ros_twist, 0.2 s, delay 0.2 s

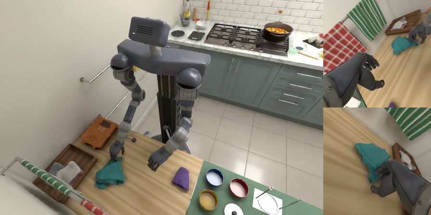R 406 -152 814, 8 -2 -100, 98 -17 8, 35, tips 15 21 124, 21 72 125, 4 71 126, -12 72 122, -27 74 110. L 400 159 1004, 14 -10 -98, -81 56 -18, 47, tips 15 -16 125, 21 -78 125, 4 -78 125, -13 -78 122, -28 -80 109. Base. Camera 705 397 1899, -57 -33 -75, -44 90 -6

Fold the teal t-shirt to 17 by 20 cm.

right_twist: {linear: {x: 0.001, y: 0.004, z: -0.002}, angular: {x: 0.00, y: 0.00, z: 0.00}}
right_gripper: {position: 0.035}
right_thumb: {thumb_x: 0.000, thumb_y: 0.000, thumb_z: 0.000}
right_index: {index_x: 0.000, index_y: 0.000, index_z: 0.000}
right_middle: {middle_x: 0.000, middle_y: 0.000, middle_z: 0.000}
right_ring: {ring_x: 0.000, ring_y: 0.000, ring_z: 0.000}
right_little: {little_x: 0.000, little_y: 0.000, little_z: 0.000}
left_twist: {linear: {x: 0.000, y: 0.000, z: 0.000}, angular: {x: 0.00, y: 0.00, z: 0.00}}
left_gripper: {position: 0.047}
left_thumb: {thumb_x: 0.000, thumb_y: 0.000, thumb_z: 0.000}
left_index: {index_x: 0.000, index_y: 0.000, index_z: 0.000}
left_middle: {middle_x: 0.000, middle_y: 0.000, middle_z: 0.000}
left_ring: {ring_x: 0.000, ring_y: 0.000, ring_z: 0.000}
left_little: {little_x: 0.000, little_y: 0.000, little_z: 0.000}
cmd_vel: {linear: {x: 0.000, y: 0.000}, angular: {z: 0.00}}
